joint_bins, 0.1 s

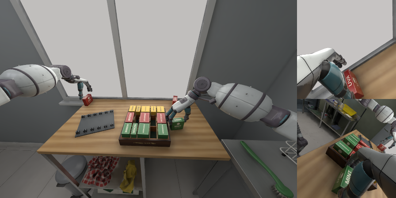R joints 97 50 -68 98 110 -77 -58, 683 -165 978, 0 1 -100, -19 98 0, 74, tips 22 11 154, 30 105 154, 5 105 154. L joints 117 52 -93 54 91 -52 1, 950 567 1013, -1 1 -100, -100 2 1, 114, tips 21 9 153, 30 -125 155, 6 -125 155. Torso joints 447. Base. Head 2 32. Camera 222 3 1424, 85 3 -53, 3 -100 0

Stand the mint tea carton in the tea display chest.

128 128 128 128 128 128 128 126 128 128 128 128 128 128 128 128 128 128 128 128 127 129 128 128 243 128 128 128 128 128 128 128 128 128 128 128 128 128 128 128
